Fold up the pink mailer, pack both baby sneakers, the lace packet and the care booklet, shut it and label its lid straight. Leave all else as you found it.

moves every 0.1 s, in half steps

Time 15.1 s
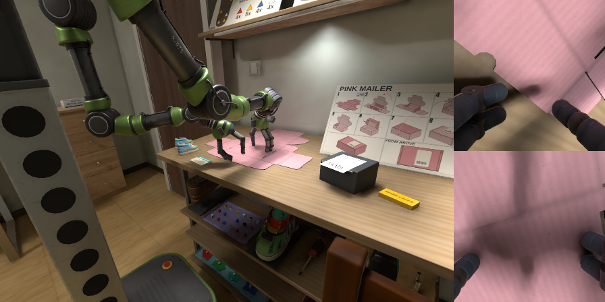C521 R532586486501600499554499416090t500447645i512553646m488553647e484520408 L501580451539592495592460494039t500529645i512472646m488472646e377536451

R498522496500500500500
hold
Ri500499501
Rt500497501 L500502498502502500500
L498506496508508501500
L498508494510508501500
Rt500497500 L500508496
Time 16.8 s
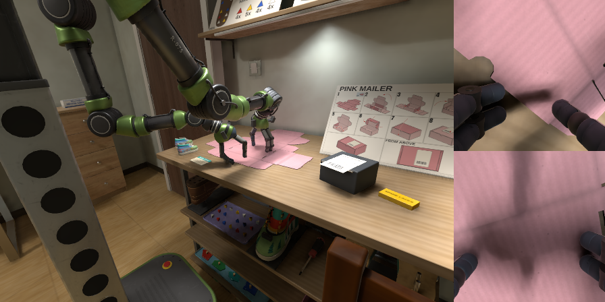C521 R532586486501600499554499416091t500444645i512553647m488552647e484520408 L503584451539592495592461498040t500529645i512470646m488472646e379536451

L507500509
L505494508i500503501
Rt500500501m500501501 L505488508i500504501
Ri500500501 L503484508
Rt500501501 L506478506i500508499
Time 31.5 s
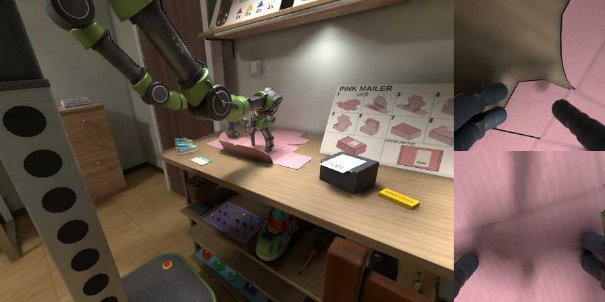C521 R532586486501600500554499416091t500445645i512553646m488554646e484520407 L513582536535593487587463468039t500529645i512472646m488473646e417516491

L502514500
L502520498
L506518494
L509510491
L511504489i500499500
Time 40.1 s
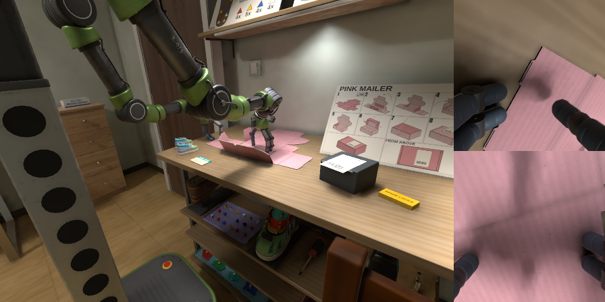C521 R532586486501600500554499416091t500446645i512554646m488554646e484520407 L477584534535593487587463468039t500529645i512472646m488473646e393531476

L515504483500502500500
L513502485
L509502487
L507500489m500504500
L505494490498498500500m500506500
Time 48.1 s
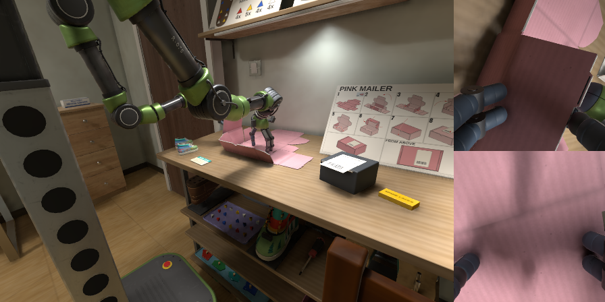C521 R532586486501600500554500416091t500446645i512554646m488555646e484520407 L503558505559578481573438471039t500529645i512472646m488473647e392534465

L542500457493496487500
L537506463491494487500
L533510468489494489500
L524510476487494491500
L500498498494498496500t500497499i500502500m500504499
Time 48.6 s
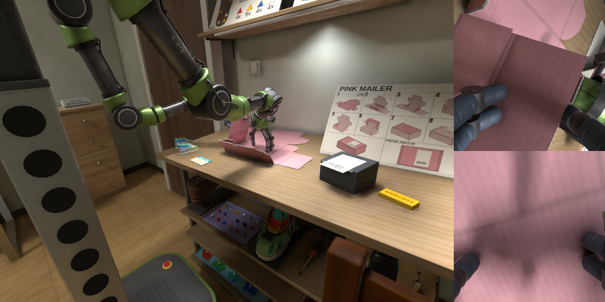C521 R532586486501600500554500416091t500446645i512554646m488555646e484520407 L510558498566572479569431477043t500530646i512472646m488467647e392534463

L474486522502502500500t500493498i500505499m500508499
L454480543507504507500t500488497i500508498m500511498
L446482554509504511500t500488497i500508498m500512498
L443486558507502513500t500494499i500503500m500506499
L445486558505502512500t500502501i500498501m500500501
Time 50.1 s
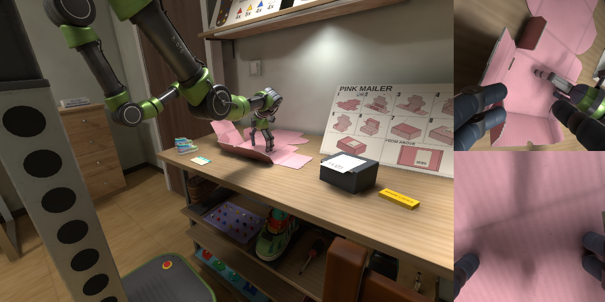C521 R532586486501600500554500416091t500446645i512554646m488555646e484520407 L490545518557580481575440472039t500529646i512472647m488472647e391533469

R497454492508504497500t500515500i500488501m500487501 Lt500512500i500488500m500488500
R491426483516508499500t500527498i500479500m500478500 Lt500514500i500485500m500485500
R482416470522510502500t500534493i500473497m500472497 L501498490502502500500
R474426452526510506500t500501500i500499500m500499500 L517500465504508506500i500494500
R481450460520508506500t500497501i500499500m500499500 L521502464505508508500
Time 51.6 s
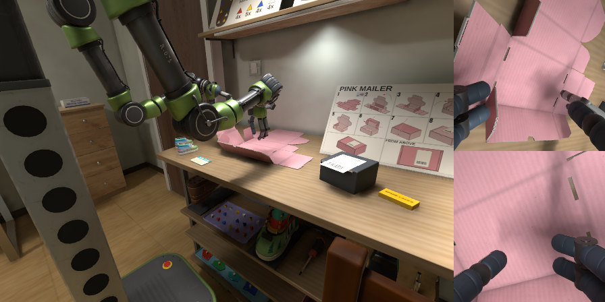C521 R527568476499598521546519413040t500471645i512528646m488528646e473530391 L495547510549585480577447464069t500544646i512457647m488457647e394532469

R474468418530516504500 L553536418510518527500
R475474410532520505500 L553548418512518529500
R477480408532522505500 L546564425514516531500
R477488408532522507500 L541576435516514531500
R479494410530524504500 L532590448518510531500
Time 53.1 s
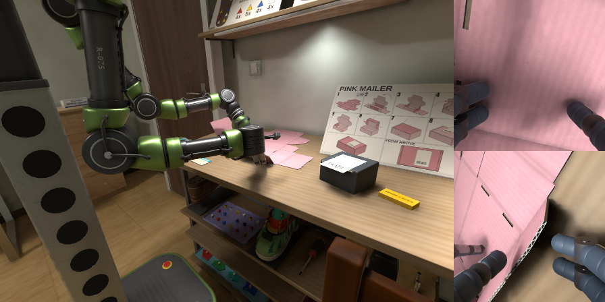C521 R524576438522575563501564423040t500471645i512528647m488528646e432534362 L510586487500600501582501442068t500543645i512457646m488456646e415526466

R541502539494490498500 Lm500501500
R535478537488476503500
R529466540485470507500 Lt500503501m500502501
R528466546483468509500 Lt500504501
R532466553483466509500
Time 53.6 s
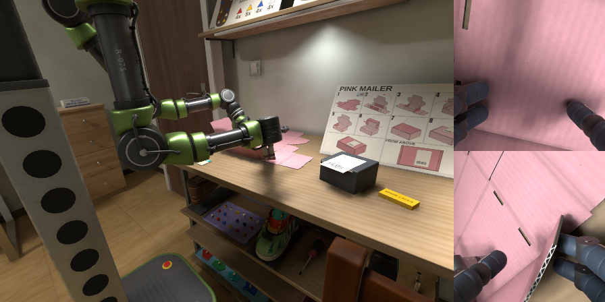C521 R531576447515578560510560420041t500471645i512530647m488528646e448536368 L510586487500600501582501442068t500542645i512457646m488456646e415526466

R523468558483464509500
R505474559485462511500 Lt500504501m500502501
R482484551487460511500i500497499 Lt500505501
R464494543489458511500 Lm500503501
R455500535493458509500i500499500m500497500 Li500501501
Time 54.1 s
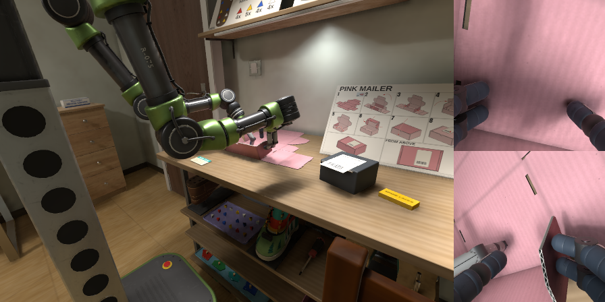C521 R531570460490585551532551420041t500471645i512528646m488530647e466534377 L510586487500600501582501442068t500542645i512457646m488456646e415526466

R451502530496458506500 Lt500506501
R454506524500460504500m500497500
R456508519502462502500m500496500 Lt500506501
R461512513502468504500
R467512507500472504500m500496499 Lt500507501
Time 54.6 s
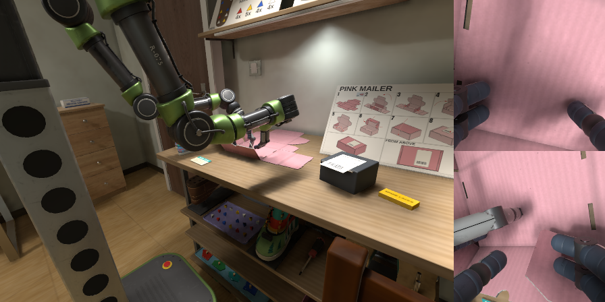C521 R521572465473586544553552433040t500471645i512528647m488528647e472532383 L510586487500600501582501442068t500543645i512457647m488457646e415526466

R492504501498484506500
R522494496496496506500 L496524500
R547488484493506507500
R559490471491512509500 Li500499501
R568482473493512509500m500501500
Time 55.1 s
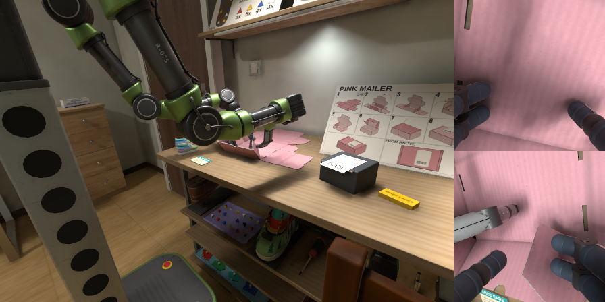C521 R525571462467585540553552433038t500471645i512528647m488526646e478530385 L510586487500600501582500442068t500543646i512458647m488457647e415526466

R579466488496512506500m500502501 Lt500507501
R588458505498510504500
R593464515498512502500 Li500499500
R594480526498514500500m500501500 Lt500508500
R596494532496518498500
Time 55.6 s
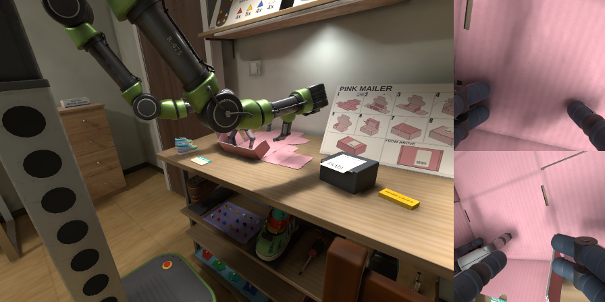C521 R542564462467585541545552428039t500471645i512528647m488527647e492523390 L510586487500600501582500442068t500543646i512458647m488457647e415526466

R597508538496520496500 Li500498500
R595520540494522494500 Lt500508500
R589534541493522489500
R581546543491522487500 Lt500509500
R565562541487522485500
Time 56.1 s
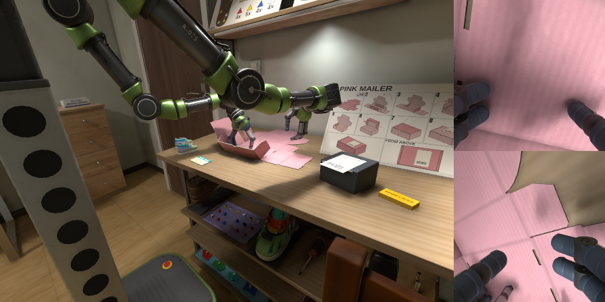C521 R565569472478588542534547419040t500471645i512528647m488528647e507510397 L510586487500600501582500442069t500543646i512458646m488457646e415526466

R547576538485522483500
R526566526485516485500
hold
R504514504 Li500497501
Lm500502501
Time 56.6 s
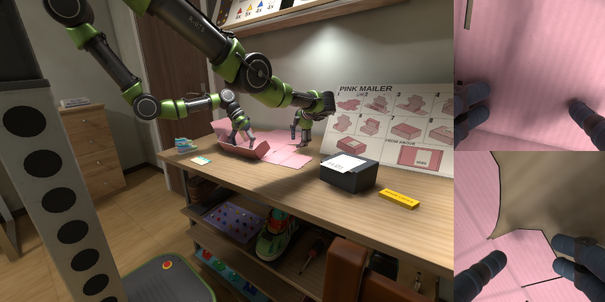C521 R571580476490593536529537412040t500471645i512528647m488528647e512503403 L510586487500600501582500442069t500544645i512458646m488457646e415526466

hold
L496524500500500502500
hold
hold
R500502502
hold
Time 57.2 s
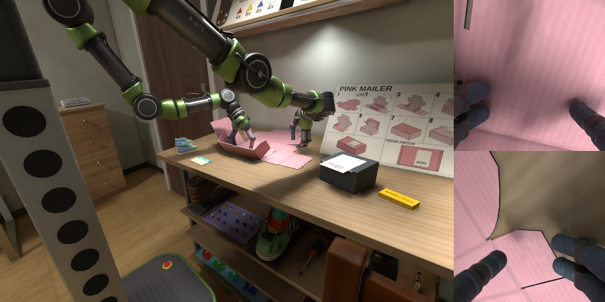C521 R571581477490593536529537412040t500471645i512528647m488528647e512503403 L510586487500600501582501442070t500545645i512458647m488457647e415526466

Lt500507500
Li500496500
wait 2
R502506502500502500500
R502512502500504500500
R502520502500504498500 Lt500506501
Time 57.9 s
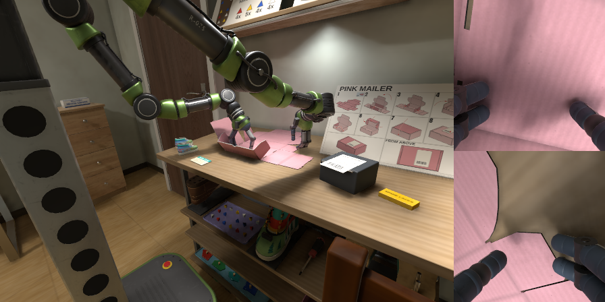C521 R572582477491593536528537412040t500471645i512528647m488528647e513502403 L510586487499600501582501442071t500545645i512456646m488457647e415526466

R500522502500506498500
R496518506
R491510509500500500500
R489504513
R487502513 Lt500506500i500498500
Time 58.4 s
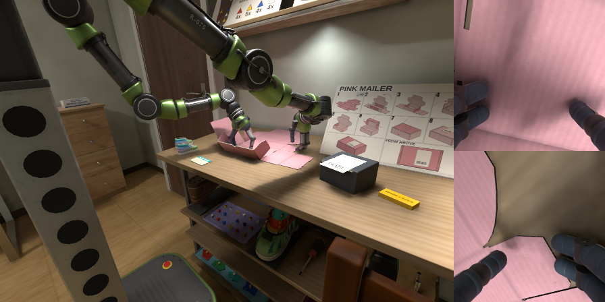C521 R571584478492593536527537411041t500471645i512528647m488530646e513501405 L510586487500600500582500442071t500545646i512456646m488457647e415526466

R487504509500498502500 Li500499501
R490502505500498502500 Lt500506500
R492500503m500495500
R492496503500496504500m500494500 Li500500501m500503501
R492490503m500492499 Lt500506501
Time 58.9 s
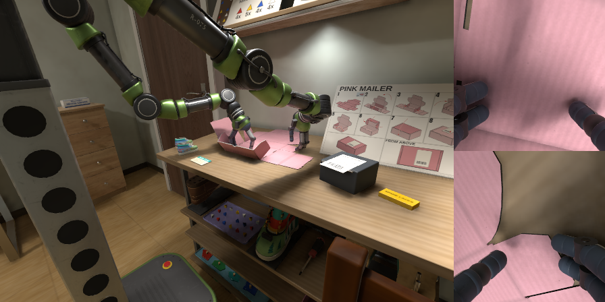C521 R570583479490593536530537412043t500471645i512528647m488534648e513501405 L510586487499600501582501442071t500544645i512456647m488457647e415526466

R492486503500496504500m500491499
R492482503500496504500m500489498 Li500501500
R492478505m500487498
R489474509502496504500m500486498
R487472511502496504500m500485497 Li500502500
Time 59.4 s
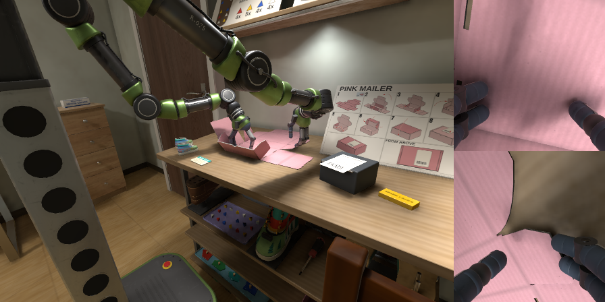C521 R570579480488593535532537413043t500471645i512528647m488534648e512502405 L510586487500600501582501442071t500544646i512456647m488457647e415526466

R483470515502494504500m500484497
R483474515m500483496 Lm500503500
R487486511500498502500m500483496
R496502504m500483497 Li500503500
R507512493502504500500m500485497 Lt500505500
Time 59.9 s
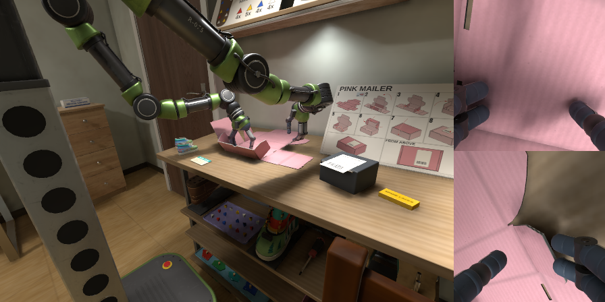C521 R568574481486593534534537413039t500471645i512528647m488527646e511503405 L510586487500600501582500443071t500545646i512456647m488457646e415526466

R515518485 Lm500503501
R520522480502506500500m500489498 Lm500503501
R522522480502506500500m500493499
R517514483500506498500m500502501
Rm500510503 Li500503501
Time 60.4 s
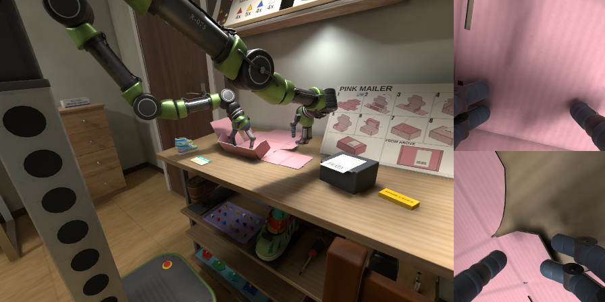C521 R572578477488593535531537412035t500471645i512528647m488518644e514501404 L510586487500600501582501443071t500545645i512457646m488458646e415526466

R502502496m500511503 Lt500503501
hold
Rm500504500 Lm500502501
Rm500502500
hold
R502512502500504498500 Lt500503501i500504500
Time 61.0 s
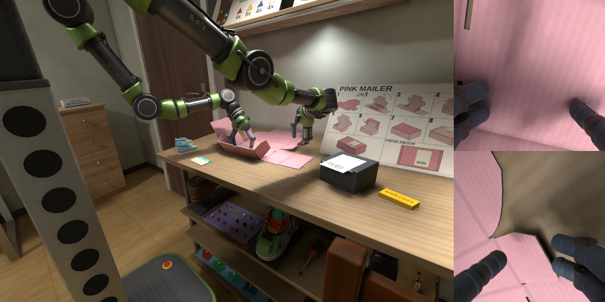C521 R572578476489593535530537412039t500471645i512528647m488527647e513501403 L510586487500600501582501443071t500545646i512456647m488457647e415526466

R506534504500510496500
R501542508500512494500
R493530515500506498500 Lt500502500
R482512519500500500500
R480502522500496502500
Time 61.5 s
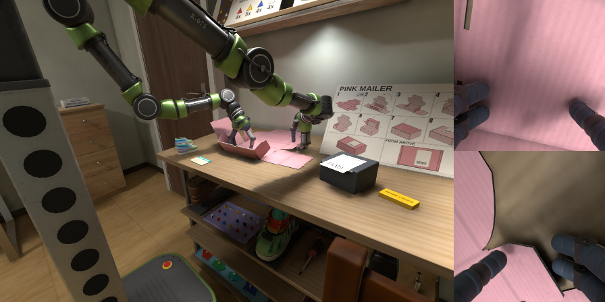C521 R572584479492593536527537411039t500471645i512528647m488527647e514500405 L510586487500600501582501443070t500545646i512457647m488457647e415526466

R478496524500494500500
R477486532500490498500
R475478534500490498500
R475470532502490502500 Li500504500
R474470528502492506500
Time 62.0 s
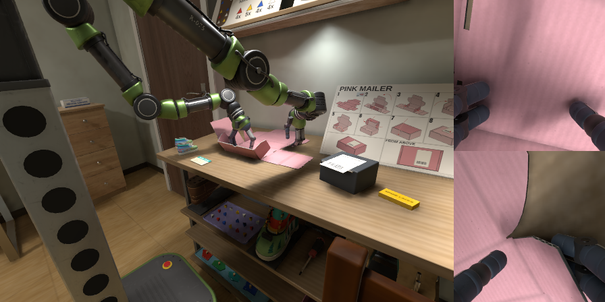C521 R567581485490593536532537413040t500471645i512528647m488529647e511501407 L510586487499600501582501443070t500545645i512457647m488457647e415526466

R472470530501496510500
R469474532501498510500
R467478533503498508500m500497499 Lt500502501i500503500
R463486535504498506500
R461494537504500504500m500496499 Lt500501501
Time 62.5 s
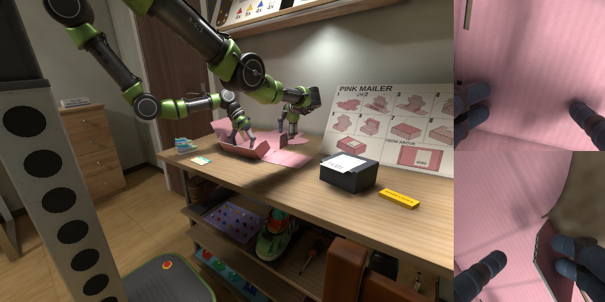C521 R560575492483591537532540415041t500471645i512528647m488530647e508503410 L510586487499600501582501443069t500544645i512458646m488457647e415526466

R461504537504500502500m500496499 Li500502500
R461516535504502498500m500496499
R465526531502502494500m500496499 Lm500503500
R470534526501502492500 Li500501500
R476532520501502492500m500498500
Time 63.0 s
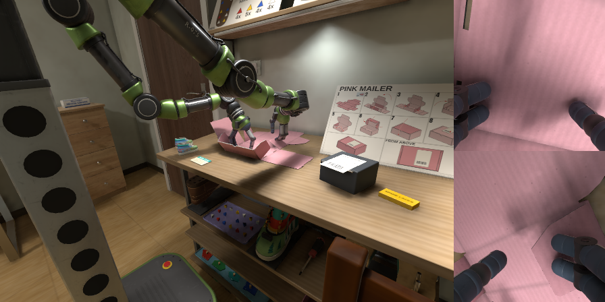C521 R552578500485591539533541415039t500471645i512528647m488526646e503506412 L510586487500600500582500443069t500544645i512458646m488457646e415526466

R485528513499504492500
R498506502498502498500m500500501 Li500500501m500503501
R515474489500498506500
R534452473497496510500m500501501
R550450458494494506500m500502501
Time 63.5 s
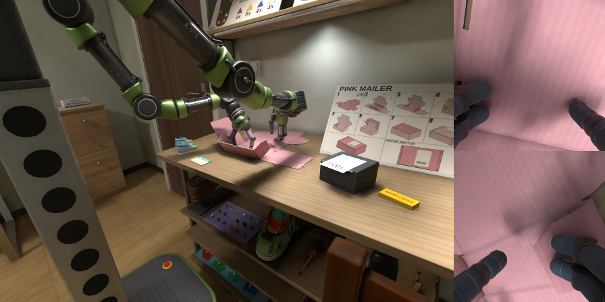C521 R552578499485591538533541415039t500471645i512528647m488526646e503506412 L510586487500600501582500443069t500544646i512458646m488457646e415526466

R552464450488490497500 Li500499501
R546480452483484489500m500502500
R533490465479478482500 Lm500504501
R516498479478474478500
R500502494478472478500
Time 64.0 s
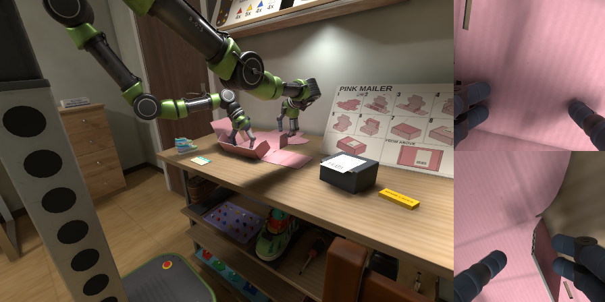C521 R562573490490596525546527416040t500471645i512528647m488528647e508501412 L510586487500600501582501443069t500544646i512458647m488456647e415526466

R488508501478470480500
R488508503479472484500 Li500499501
R492508497481474484500 Li500498500
R499508492483476487500 L494524500m500505500
R501506490485478487500
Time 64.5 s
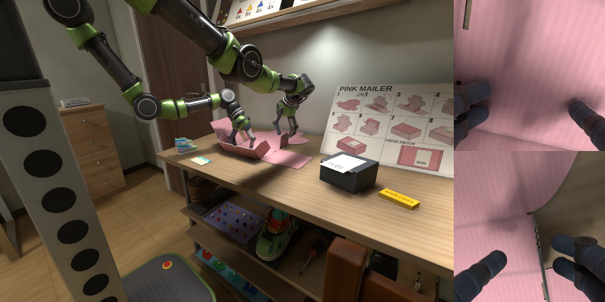C521 R560574489499600509566507425040t500471645i512528647m488528647e508496418 L510586487500600501582501443069t500544646i512458647m488456647e415526466

R501506492489482489500
R500502494493490493500
Li500497501
Lm500505501
hold
hold
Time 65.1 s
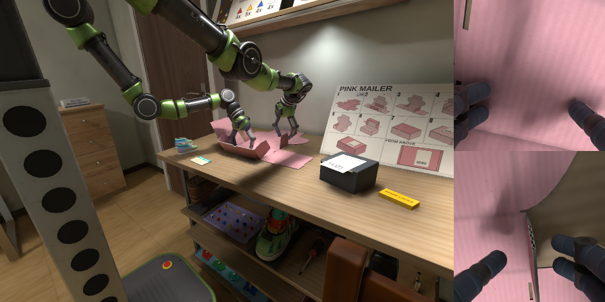C521 R561575487504600503571500430040t500471645i512528647m488528647e508495419 L510586487500600501582501443069t500544646i512458647m488456647e415526466

Rt500505500i500495500m500495500
hold
Rt500505500i500495500m500495500 Li500496500
Rt500505500i500495500m500495500 Lm500506500
Rt500505500i500495500m500495500
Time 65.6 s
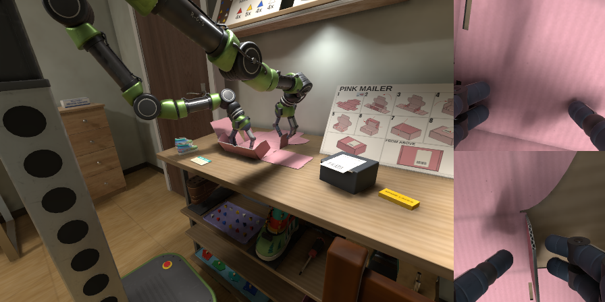C521 R561575487504600503571500430027t500478645i512521647m488522647e508495419 L510586487500600501582500443070t500544646i512457647m488456647e415526466

Rt500505500i500495500m500495500 Lt500502500
Rt500505500i500495500m500495500
Rt500505500i500495500m500495500
Rt500505500i500495500m500495500 Lm500506501
Rt500505500i500495500m500495500 Li500496501
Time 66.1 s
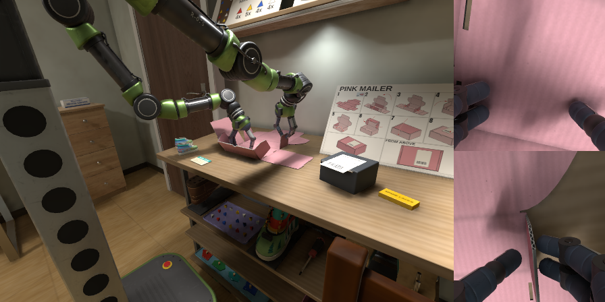C521 R561575487504600503571500430012t500485645i512514647m488515647e508495419 L510586487500600501582501443070t500544645i512457646m488457646e415526466

Rt500505500i500495500m500495500
Rt500505500i500495500m500495500
Rt500505500i500495500m500494500
Rt500505500i500495500m500494500
Rt500505500i500495500m500494500 Lt500502501
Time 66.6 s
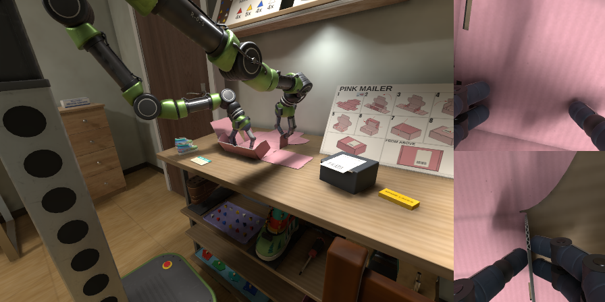C521 R561575487504600503571500430000t500491646i512509647m488508647e508495419 L510586487499600501582501443070t500544645i512457647m488457647e415526466

Rt500503498i500497498m500497498
Rt500509495i500493496m500493496
Rt500514492i500490494m500490494
R498502502502500498500i500489495m500489495
R496500502507500493500t500514493 Lt500502501
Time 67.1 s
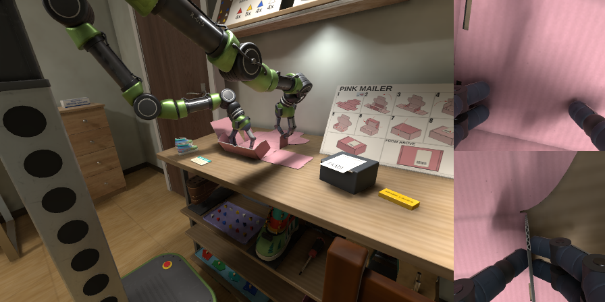C521 R560575488504600504571500430000t500493645i512508646m488507646e508495419 L510586487500600501582501443070t500544645i512457647m488457647e415526466

R494500502509500491500 Lm500507500
Rm500489495
R494498498504500496500 Li500496500
R491492491506500496500
R483486483509500493500
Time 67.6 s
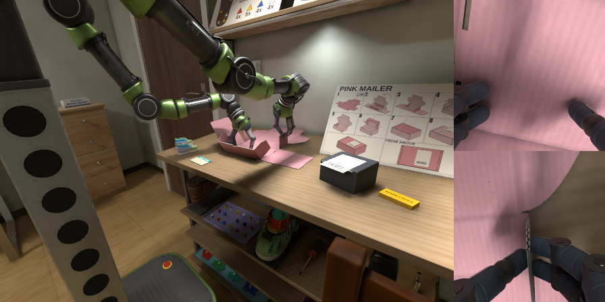C521 R559574487509599509571500430000t500493645i512508646m488507646e503504415 L510586487500600500582500442069t500544646i512457646m488457646e415526466

R474484474513500489500
R468484467517500485500
R463488463524500480500
R459494459526500476500 Lm500506501
R455500458528500474500
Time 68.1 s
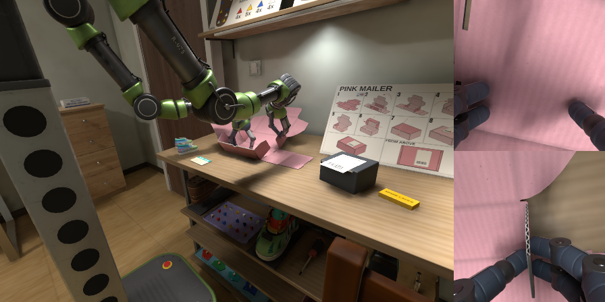C521 R553571480524594525571500430000t500493645i512507646m488508647e488522401 L510586487500600500582500442069t500544646i512457646m488457646e415526466

R455508458528500472500
R457516458528500472500
R461522461526500474500
R465526465524500478500 Li500498501
R470528470520500480500
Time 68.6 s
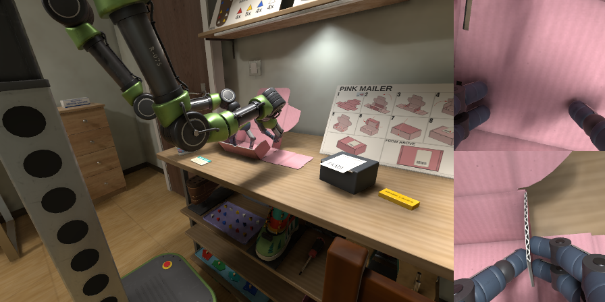C521 R545574473542579544571500430000t500493645i512507646m488508647e468533384 L510586487500600501582500442070t500544646i512455647m488458647e415526466

R474532474515500483500 Li500499501
R480532480511500487500
R485528485507500493500 Lm500505500
R491520491504500496500 Li500500501
Li500501500
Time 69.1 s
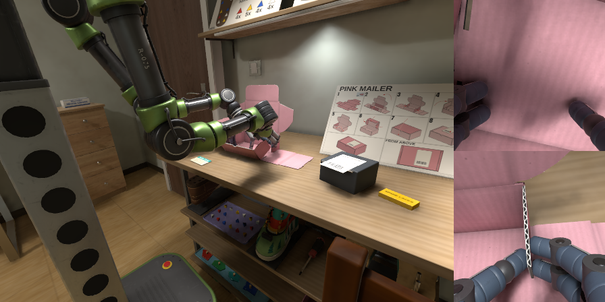C521 R542577469549572550571500430000t500493645i512507646m488508647e459535376 L510586487500600501582501442070t500544646i512455647m488458647e415526466

R498510498 Lm500504500
hold
hold
L494486498502500498500t500498500i500503500m500506500
L492448497504500494500t500489500i500512500m500513500
L490420499511502485500i500512500m500512500
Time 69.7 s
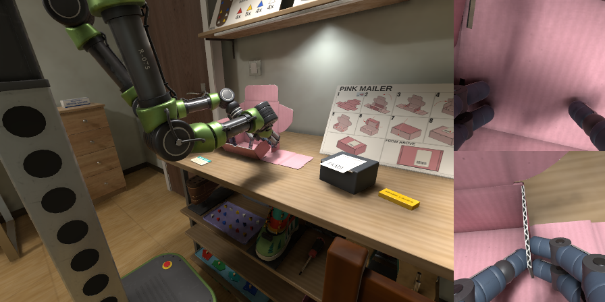C521 R542578469549572550571500430000t500493644i512507646m488508647e459535376 L510583487501600502582500442063t500542646i512459647m488463647e414527465

Rt500513494i500490496m500488494 L484412499516504479500t500488500i500512500m500512500
L474422496520508474500t500488500i500512500m500512500
L466428495524510472500t500488500i500512500m500505500
L456434495528510470500t500494500i500505500m500505500
L446440494530510470500t500494500i500506500m500503500
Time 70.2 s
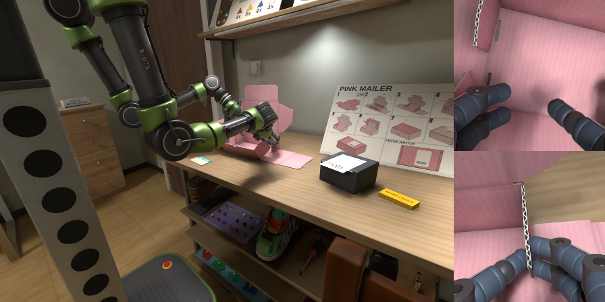C521 R542578469549572550571500430000t500493644i512507646m488508647e459535376 L505566487521596517578494437030t500524646i512476647m488477647e400532460

L436452495530510472500t500494498i500505499m500505499
L430464494530508474500t500483494i500513496m500513496
L426480496530508478500t500496499i500503499m500502499
L424498498527506484500t500504502i500498501m500498501
L432520503523506490500i500495502
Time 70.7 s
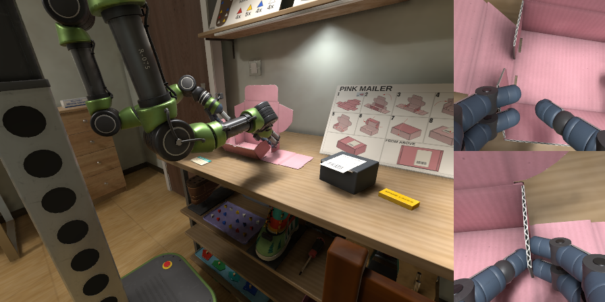C521 R542578469549572550571500430000t500493644i512507646m488508647e459535376 L490558486540585536572495431015t500516644i512483645m488483645e376536451

L447538510521504494500
L478552520516502497500t500502500
L508560529512500497500
L526558530
L526552528504498496500
